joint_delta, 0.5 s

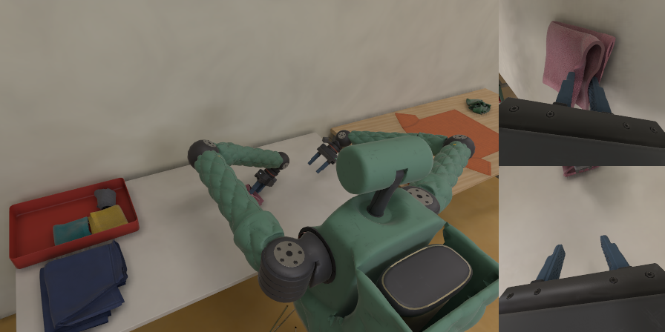R joints 88 75 -109 104 136 -54 -85, 676 -399 916, 0 74 -67, 100 0 0, 60. L joints 89 4 -117 87 87 -102 85, 706 -63 835, -2 64 -76, 2 -76 -64, 24. Torso joints 704. Base. Camera -257 599 1990, 64 -41 -65, -48 -88 9

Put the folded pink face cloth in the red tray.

R500499500500499501501500 L502461495464517505500509 T501 B500500500
